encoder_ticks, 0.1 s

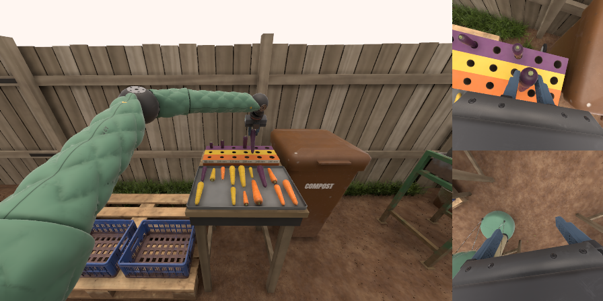R joints 34 126 -26 124 122 -85 14, 426 -606 294, 0 0 -100, 0 -100 0, 110. L joints 107 20 -106 76 -96 74 -111, 995 38 181, 42 9 -90, 20 -98 0, 31. Torso joints 511. Base. Head 12 27. Camera 149 15 500, 87 19 -46, 21 -98 0
2440,3483,1753,3456,3433,1085,2203,110,3270,2281,845,2914,959,2895,783,31,511,0,0,2048,2187,2356

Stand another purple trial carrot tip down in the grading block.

2440,3483,1753,3456,3433,1085,2203,110,3276,2252,820,2892,858,2840,827,26,512,0,0,2048,2186,2357
